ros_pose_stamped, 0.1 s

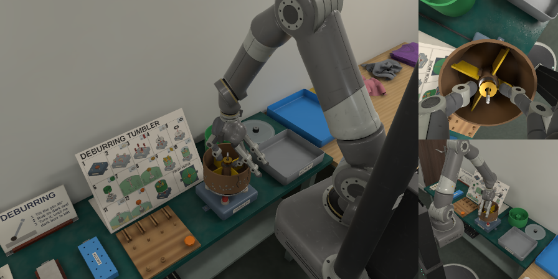R 490 88 996, 0 1 -100, -85 -53 0, 39, tips 0 -33 175, 30 125 157, 0 30 178, -30 124 157. Base. Camera -245 574 1812, 67 -38 -64, -49 -87 -1
pose: {position: {x: 0.4902, y: 0.0877, z: 0.9955}, orientation: {x: -0.875, y: 0.484, z: 0.002, w: 0.003}}
gripper: {position: 0.0395}
thumb: {thumb_x: 0.0000, thumb_y: -0.0326, thumb_z: 0.1753}
index: {index_x: 0.0303, index_y: 0.1250, index_z: 0.1566}
middle: {middle_x: 0.0000, middle_y: 0.0302, middle_z: 0.1778}
ring: {ring_x: -0.0303, ring_y: 0.1243, ring_z: 0.1570}
base: {forward: 0.0000, left: 0.0000, turn_left: 0.000}

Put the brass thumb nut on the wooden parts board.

pose: {position: {x: 0.4902, y: 0.0878, z: 0.9954}, orientation: {x: -0.874, y: 0.485, z: 0.002, w: 0.003}}
gripper: {position: 0.0264}
thumb: {thumb_x: 0.0000, thumb_y: -0.0236, thumb_z: 0.1753}
index: {index_x: 0.0303, index_y: 0.1249, index_z: 0.1565}
middle: {middle_x: 0.0000, middle_y: 0.0252, middle_z: 0.1778}
ring: {ring_x: -0.0303, ring_y: 0.1244, ring_z: 0.1569}
